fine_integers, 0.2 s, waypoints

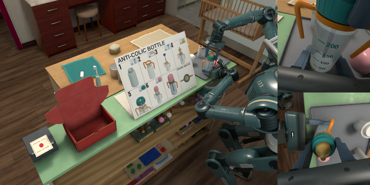R 431 -162 132, 0 0 -100, 100 -9 0, 54. L 435 -166 28, 83 -41 -38, -44 -90 1, 52. Base. Camera 210 1079 928, 38 -62 -69, -85 -53 0
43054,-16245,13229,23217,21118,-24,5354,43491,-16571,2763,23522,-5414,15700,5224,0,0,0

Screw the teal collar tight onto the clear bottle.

43112,-16202,13237,23222,21081,100,5149,43475,-16587,2755,23569,-5449,15686,4246,6,15,0
